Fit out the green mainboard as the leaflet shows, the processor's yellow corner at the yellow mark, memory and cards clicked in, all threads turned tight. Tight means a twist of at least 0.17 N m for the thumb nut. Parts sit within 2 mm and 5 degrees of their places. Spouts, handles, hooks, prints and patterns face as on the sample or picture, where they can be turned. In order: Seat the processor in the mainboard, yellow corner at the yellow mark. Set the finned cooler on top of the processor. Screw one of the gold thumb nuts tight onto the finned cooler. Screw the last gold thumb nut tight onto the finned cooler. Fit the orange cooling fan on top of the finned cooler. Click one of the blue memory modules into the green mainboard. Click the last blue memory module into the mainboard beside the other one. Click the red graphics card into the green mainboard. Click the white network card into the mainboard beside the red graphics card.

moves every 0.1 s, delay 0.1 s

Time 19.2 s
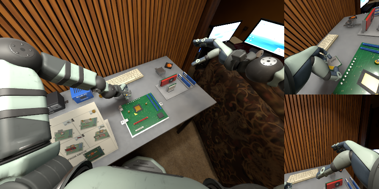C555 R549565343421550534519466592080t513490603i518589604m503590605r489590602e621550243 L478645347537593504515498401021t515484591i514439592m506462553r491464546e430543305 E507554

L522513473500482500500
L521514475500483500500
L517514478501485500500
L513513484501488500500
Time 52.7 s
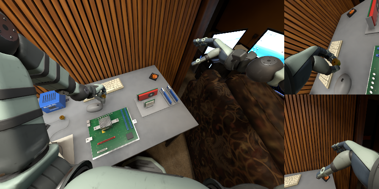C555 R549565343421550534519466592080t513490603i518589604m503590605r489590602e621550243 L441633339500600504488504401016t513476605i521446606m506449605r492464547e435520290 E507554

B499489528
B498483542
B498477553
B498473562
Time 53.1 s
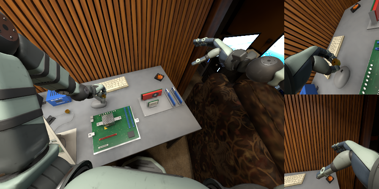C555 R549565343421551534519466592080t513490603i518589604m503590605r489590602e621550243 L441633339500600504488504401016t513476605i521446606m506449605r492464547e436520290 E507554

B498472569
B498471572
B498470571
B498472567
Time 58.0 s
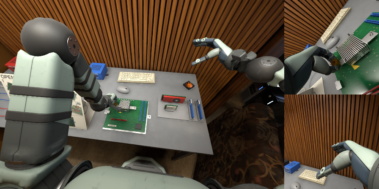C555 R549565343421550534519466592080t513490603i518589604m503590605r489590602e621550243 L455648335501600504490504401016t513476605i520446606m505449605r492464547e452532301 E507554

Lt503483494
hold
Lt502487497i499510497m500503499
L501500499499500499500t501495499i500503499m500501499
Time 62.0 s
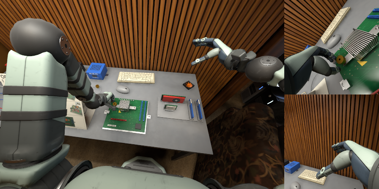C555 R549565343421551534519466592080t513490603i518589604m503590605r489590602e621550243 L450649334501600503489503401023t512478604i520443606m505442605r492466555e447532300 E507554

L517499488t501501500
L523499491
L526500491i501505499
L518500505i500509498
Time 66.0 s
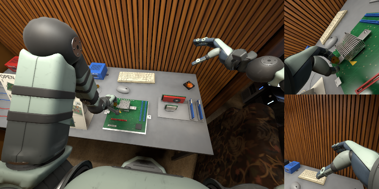C555 R549565343421551534519466592080t513490603i518589604m503590605r489590602e621550242 L457648331500600504489504401029t512479605i520439606m505435607r492466556e457531299 E507554

L507500520m500509498
L494499521i500501500
L484500511i500499500m500501500
L477500507t498497499
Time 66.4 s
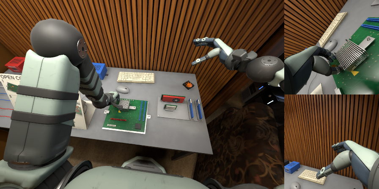C555 R549565343421550535519466592080t513490603i518589604m503590605r489590602e620550244 L456648338501600502489502401028t519484605i520443605m505443605r492466556e454532301 E507554

L474500503t493494499i500499500m500499500
L478500492t490490498
L490500478t494490498
L505499479t499498500
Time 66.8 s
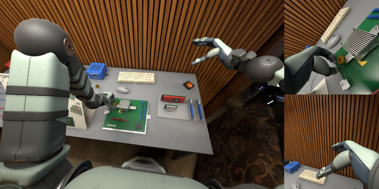C555 R549565343421551534519466592080t513490603i518589604m503590605r489590602e621550243 L449648334501600503489503401023t511478604i520443605m505442605r492466556e449532300 E507554

L517499488t501501500
L523499491
L526500488t501501500
L517500489i500510499
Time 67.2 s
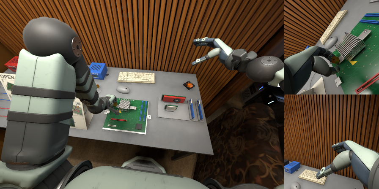C555 R549565343421551534519466592080t513490603i518589604m503590605r489590602e621550242 L457648331500600504489504401030t512479604i520438606m504434607r492466556e457531299 E507554

Li500508499m501510498
Li500502500m501513497
L498501496i500499500m500515496
Li500498500m499516496
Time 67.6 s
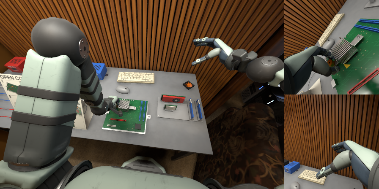C555 R549565343421550534519466592080t513490603i518589604m503590605r489590602e620550243 L459648330501600503488503401027t512479604i520444605m507434607r492466556e458531299 E507554

Li500498500m498516495
Lm498516495
Lm498515495
L495500497m498514495
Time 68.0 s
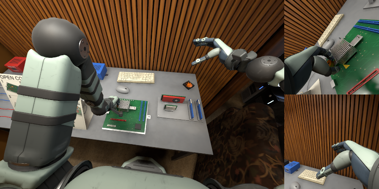C555 R549565343421550534519466592080t513490603i518589604m503590605r489590602e620550243 L459648330501600503488503401025t512479604i520442605m507441606r492466556e458532299 E507554

Lm497513495
L495500499
L495500512
L495499526
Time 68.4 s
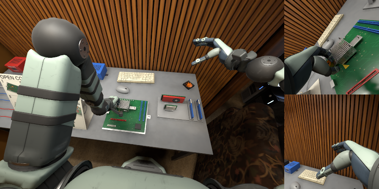C555 R549565343421550534519466592080t513490603i518589604m503590605r489590602e620550243 L459648331502600502488502401020t512479604i519444605m506449603r492466556e457532300 E507554

L489499527m498504498
L482499516m499500499
L478500507m500493503
L474500505t494494499m501491503
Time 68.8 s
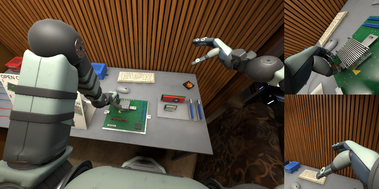C555 R549565343421550535519466592080t513490603i518589604m503590605r489590602e620550244 L455648338501600502489502401028t520487605i520442605m504450602r492466556e453533301 E507554

L478499494t491489499m501492503
L489500480t495490499
L503500478t499498500
L515499487t501501500
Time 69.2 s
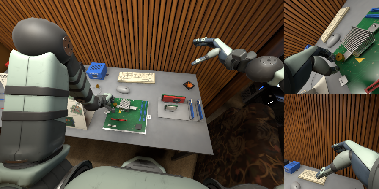C555 R549565343421551534519466592080t513490603i518589604m503590605r489590602e621550243 L450648332501600503489503401022t511477604i520442605m505443605r492466556e450532301 E507554

L521499491i500501500
L525500490
L519500502i501510499
L510500519i500509499m501508498
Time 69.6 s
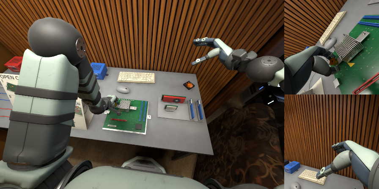C555 R549565343421550534519466592080t513490603i518589604m503590605r489590602e620550242 L458648332500600503489503401027t512479604i520441605m505437606r492466556e458532299 E507554

L497499522i500502500m501508498
L486500513i500499500m500502499
L483500507
L483500505m500499501
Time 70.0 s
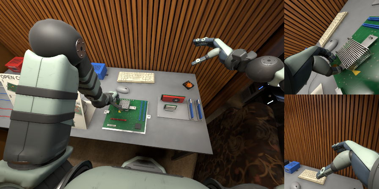C555 R549565343421550535519466592080t513490603i518589604m503590605r489590602e620550244 L456648339501600502489502401029t521485605i520443605m505443605r492466556e454532301 E507554

L486500504t490493499
L490500503t489489499
Lt487485498
Lt490484498
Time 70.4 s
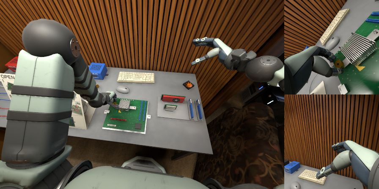C555 R549565343421550534519466592080t513490603i518589604m503590605r489590602e620550244 L452648339501600502489502401027t511483605i520443605m505443606r492466556e452533301 E507554

Lt496488498
L497499500t502498500
L491499499t505504501
L489500488t505506501e494500501
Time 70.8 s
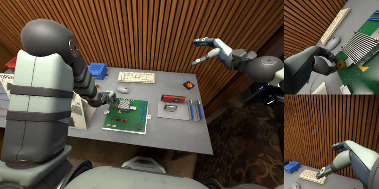C555 R549565343421550535519466592080t513490603i518589604m503590605r489590602e620550243 L451648339500600503489503401019t509475604i520443605m505443606r492466556e450533301 E507554

L492500475
L502500478
L514500488
L522500491
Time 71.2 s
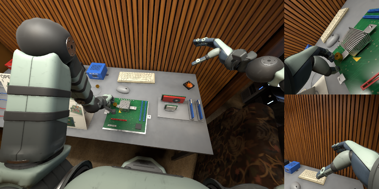C555 R549565343421550534519466592080t513490603i518589604m503590605r489590602e621550243 L451648332500600503489503401025t512479604i519439606m505443606r492466556e453532301 E507554

L526500490
L522500502i501510499
L514500518i500511498m501505498
L499499521i500503499m501507497
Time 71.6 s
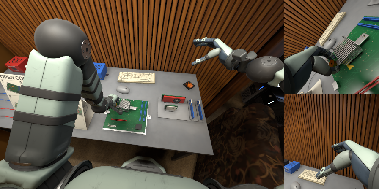C555 R549565343421550535519466592080t513490603i518589604m503590605r489590602e620550243 L458648335500600503489503401024t512479604i520444605m505441606r492466556e459532300 E507554

L487499513i500499500m500502499
L482500507
L482500505m500499501
L486500503t490493499
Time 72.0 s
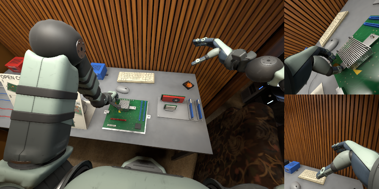C555 R549565343421550534519466592080t513490603i518589604m503590605r489590602e620550244 L454648339502600502489502401031t523486605i520443605m505443605r492466556e454533301 E507554

L490500503t489490499
Lt488487498
Lt487484497
Lt492485497
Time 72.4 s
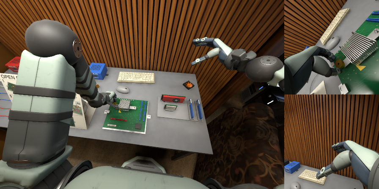C555 R549565343421550534519466592080t513490603i518589604m503590605r489590602e620550244 L453648339501600502489502401025t509480604i520443605m506442605r492466556e453533301 E507554

Lt497489498
L496499499t503501501
L490499498t506506502
L489499489t505507502
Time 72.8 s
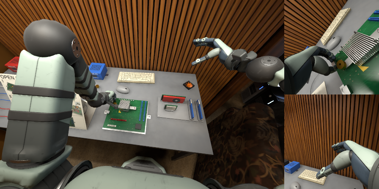C555 R549565343421550535519466592080t513490603i518589604m503590605r489590602e620550243 L451648339500600503489503401019t510475604i520443605m506442605r492466556e451533301 E507554

L492500477
L503500478t501502500
L514500487
L522500491
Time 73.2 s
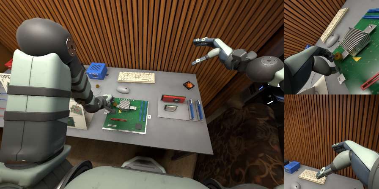C555 R549565343421550534519466592080t513490603i518589604m503590605r489590602e621550243 L451648332500600503489503401025t512479604i519439606m506442605r492466556e453532301 E507554

L527500490
L524500502i502509499
L519499518i500512499m501500500
L511499521i500511498m503498500
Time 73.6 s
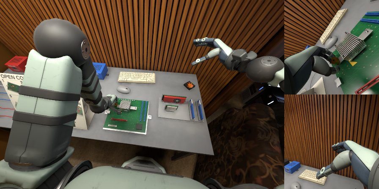C555 R549564343421551535519466592080t513490603i518589604m503590605r489590602e622550243 L459648335501600503490503401024t512479604i520442605m504443605r492466556e461532300 E507554

L493500513i500502500
L485500508i500498500
L483500505t499492499
L486500504t495489499
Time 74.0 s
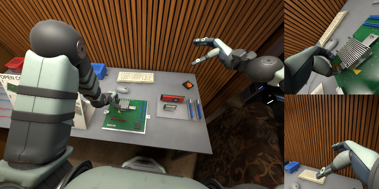C555 R549565343421550534519466592080t513490603i518589604m503590605r489590602e620550244 L454648339501600502489502401032t520487605i520443605m506442605r492466556e454533301 E507554

Lt491487498
Lt489485498
Lt487483497
L493499505t486482497
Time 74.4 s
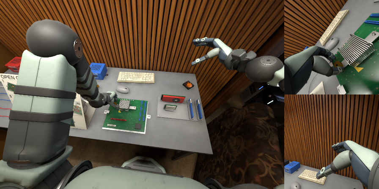C555 R549565343421550535519466592080t513490603i518589604m503590605r489590602e619550244 L454648338501600502489502401032t521487605i520443605m506442605r492466556e453533302 E507554

L488499505t485480496
L483499505t484479495
L484499496t486478494
L492501478t500498499
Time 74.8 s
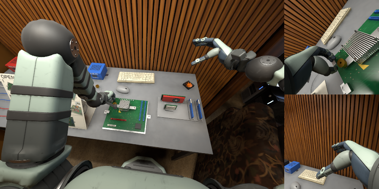C555 R549565343421551534519466592080t513490603i518589604m503590605r489590602e620550243 L450649338501600502489503401013t505468601i520443605m506442605r492466556e450533301 E507554

L504499477t506509503
L515498486t507511503e520500498
L521499491t505508502
L527500490
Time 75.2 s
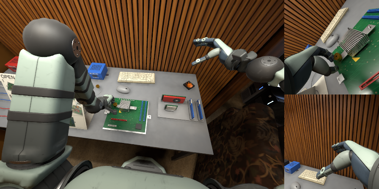C555 R549565343421551534519466592080t513490603i518589604m503590605r489590602e621550243 L452648332499600504490503401025t512477604i517438606m506442605r492466556e457532300 E507554

L527500497
L518500507i501512499
L514500508499496498500i500512499m502500501
L511500504500489498500i500510498
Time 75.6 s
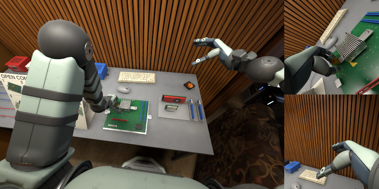C555 R549565343421551535519466592080t513490603i518589604m503590605r489590602e622550243 L458649334500600503493503400024t512479604i520443605m505441605r492466556e464532299 E507554

L500500501500484500500i500501500m502501500e515502497
L495500500500483499500i500497501m501501500e506501498
L492500500500483499500e503501500
L492500499500483500500e501502501
